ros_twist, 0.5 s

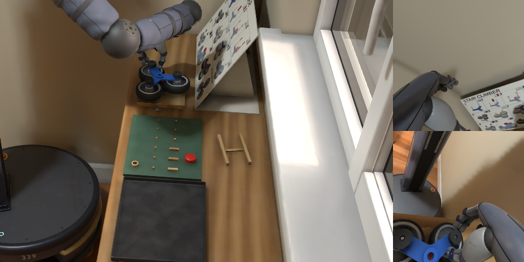R 426 -104 838, 0 1 -100, -72 70 0, 36, tips 15 21 125, 24 72 126, 6 72 125, -10 40 66, -22 40 60. L 611 -23 1312, 0 0 -100, -100 0 0, 96, tips 15 12 123, 21 -106 124, 4 -106 125, -13 -107 122, -28 -104 102. Camera 111 -1605 1815, 24 74 -63, 97 -24 8

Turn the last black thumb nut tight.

right_twist: {linear: {x: 0.000, y: -0.001, z: 0.001}, angular: {x: 0.00, y: -0.01, z: 0.08}}
right_gripper: {position: 0.036}
right_thumb: {thumb_x: 0.000, thumb_y: 0.000, thumb_z: 0.000}
right_index: {index_x: 0.000, index_y: 0.000, index_z: 0.000}
right_middle: {middle_x: 0.000, middle_y: 0.000, middle_z: 0.000}
right_ring: {ring_x: 0.000, ring_y: 0.000, ring_z: 0.000}
right_little: {little_x: 0.000, little_y: 0.000, little_z: 0.000}
left_twist: {linear: {x: 0.000, y: 0.000, z: 0.000}, angular: {x: 0.00, y: 0.00, z: 0.00}}
left_gripper: {position: 0.096}
left_thumb: {thumb_x: 0.000, thumb_y: 0.000, thumb_z: 0.000}
left_index: {index_x: 0.000, index_y: 0.000, index_z: 0.000}
left_middle: {middle_x: 0.000, middle_y: 0.000, middle_z: 0.000}
left_ring: {ring_x: 0.000, ring_y: 0.000, ring_z: 0.000}
left_little: {little_x: 0.000, little_y: 0.000, little_z: 0.000}
